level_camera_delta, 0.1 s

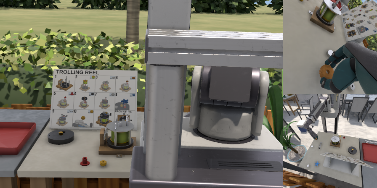R 233 568 1282, 1 100 0, -95 1 32, 33, tips 14 19 122, 24 66 123, 6 67 122, -8 28 65, -17 31 57. Base. Camera 621, 1 29 96, 100 -3 0

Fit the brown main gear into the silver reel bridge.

R500500500500500500485t502517496i499492498m500494498r500501498l500500500 B500500500
